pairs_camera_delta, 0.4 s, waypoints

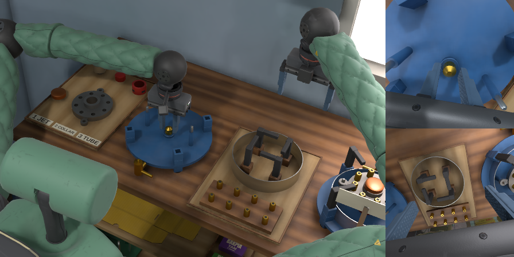R 279 -79 1457, -4 73 68, 88 35 -32, 110. L -68 -7 1642, -4 73 69, -92 -30 26, 29. Camera 1188, 4 -73 -69

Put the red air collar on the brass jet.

R: position x=+0 y=+0 z=+0 rotation rx=+0.0 ry=+0.1 rz=-0.1 | L: position x=-9 y=-58 z=-21 rotation rx=+0.5 ry=-7.9 rz=-7.9 grip=+35
